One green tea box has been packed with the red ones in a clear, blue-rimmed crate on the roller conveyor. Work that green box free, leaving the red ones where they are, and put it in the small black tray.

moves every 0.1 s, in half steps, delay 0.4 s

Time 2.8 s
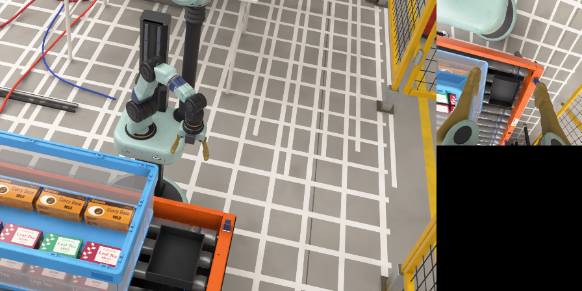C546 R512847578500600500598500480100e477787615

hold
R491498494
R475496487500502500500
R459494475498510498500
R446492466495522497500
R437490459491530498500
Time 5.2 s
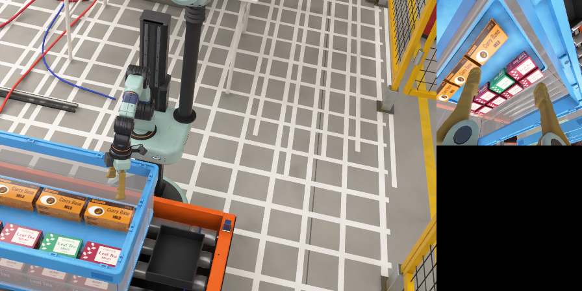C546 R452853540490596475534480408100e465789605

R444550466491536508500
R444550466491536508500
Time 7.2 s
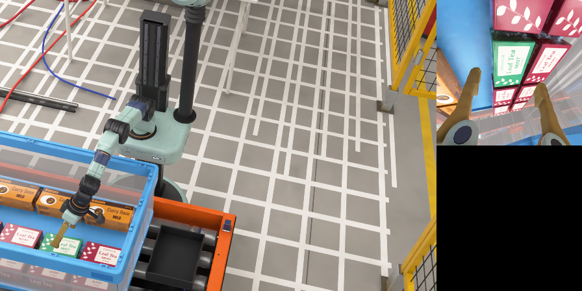C546 R413888516462590480473468409100e451822575

R499536496498500500500
R500530498
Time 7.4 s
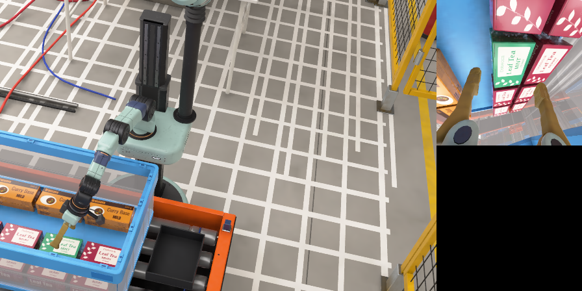C546 R413889516461590480473468409100e451823575

R500524500
R500520502
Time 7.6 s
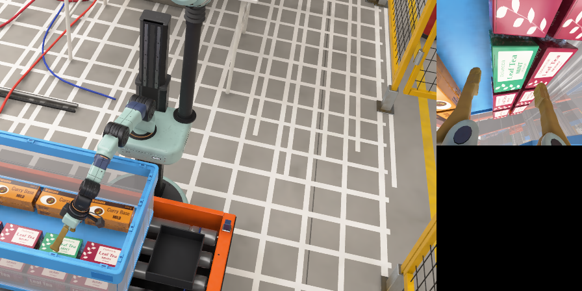C546 R413893516462590480473468409100e451825574

R501516504
R501512506
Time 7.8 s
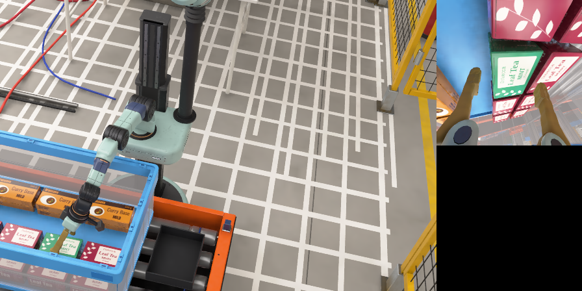C546 R413897515461590479473467410100e450828574

R503506514504500499500
R504500522510500498500
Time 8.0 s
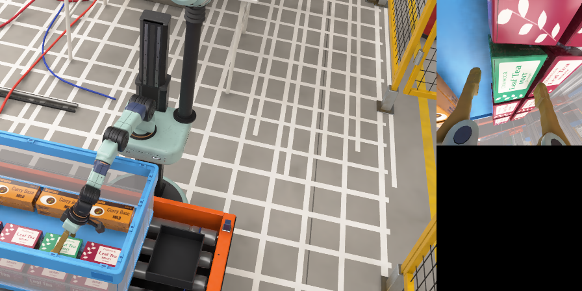C546 R413899515461590479473467410100e450829573

R505498527515498495500
R507496533517498495500
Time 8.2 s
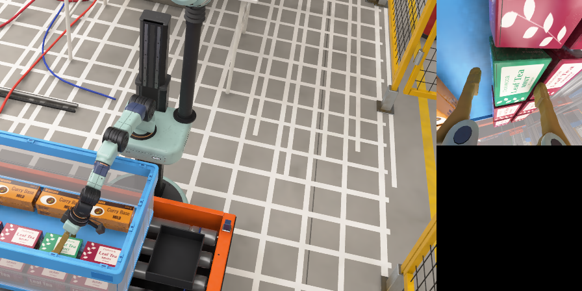C546 R413901516461590479473467410100e450830573

R507496537517500495500
R508496539517500495500
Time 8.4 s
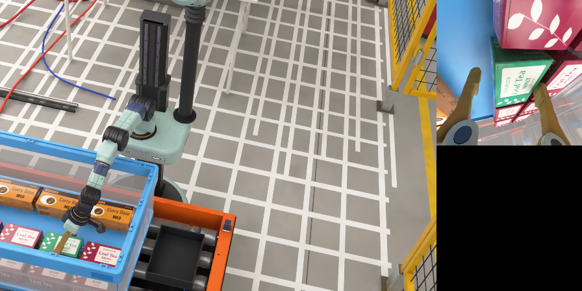C546 R413901517462590480473469409100e450829573

R507494537517500495500
R507494535517500495500
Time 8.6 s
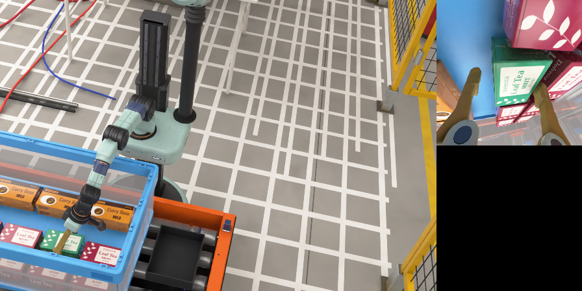C546 R414901520463592485473474407100e450828574

R506494529515500495500
R505496524514500497500
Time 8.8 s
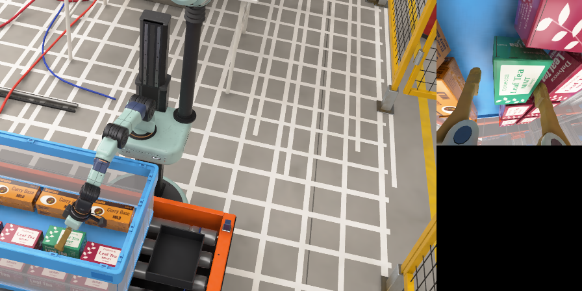C546 R414900524465593491472480406100e450826574

R503496514508500498500
hold
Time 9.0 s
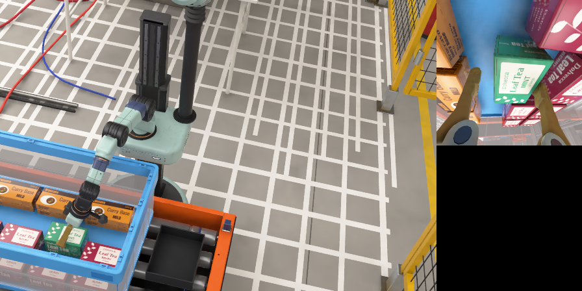C546 R415900528467594497472487405100e450825575

hold
hold
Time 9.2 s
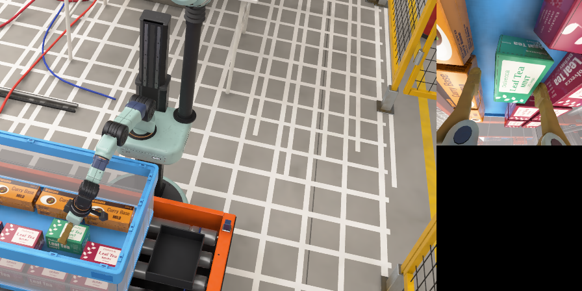C546 R416899531469595501472492404100e450824575

R493508493500494500500
R486518489498488500500
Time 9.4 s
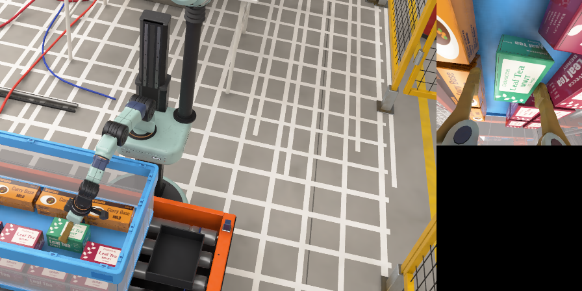C546 R416899532469595504472495404100e450824575

R488530488498488500500
R491538494500492500500
R495534495500496500500
